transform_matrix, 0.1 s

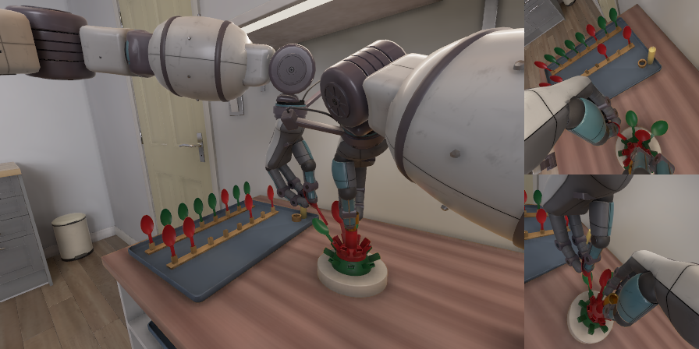R 784 51 131, 0 0 -100, 94 35 0, 17, tips 21 38 153, 34 74 155, 9 76 154. L 779 145 150, 7 -48 -88, 4 -88 48, 0, tips 22 -50 152, 34 -63 154, 9 -63 154. Base. Camera 348 -147 323, 70 68 -23, 68 -73 -7
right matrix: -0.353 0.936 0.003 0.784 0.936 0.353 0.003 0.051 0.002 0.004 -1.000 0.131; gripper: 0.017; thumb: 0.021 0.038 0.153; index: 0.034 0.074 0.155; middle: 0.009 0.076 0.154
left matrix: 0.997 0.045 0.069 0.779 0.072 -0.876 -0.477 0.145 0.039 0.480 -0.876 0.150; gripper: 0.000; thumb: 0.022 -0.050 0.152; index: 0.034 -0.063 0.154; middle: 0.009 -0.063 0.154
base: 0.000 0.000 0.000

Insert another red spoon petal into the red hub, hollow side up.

right matrix: -0.353 0.935 -0.001 0.784 0.935 0.353 0.002 0.051 0.002 0.000 -1.000 0.128; gripper: 0.002; thumb: 0.022 0.054 0.148; index: 0.032 0.067 0.152; middle: 0.009 0.069 0.151
left matrix: 0.997 0.044 0.071 0.780 0.072 -0.875 -0.479 0.143 0.041 0.482 -0.875 0.146; gripper: 0.001; thumb: 0.024 -0.070 0.144; index: 0.031 -0.053 0.150; middle: 0.008 -0.054 0.148
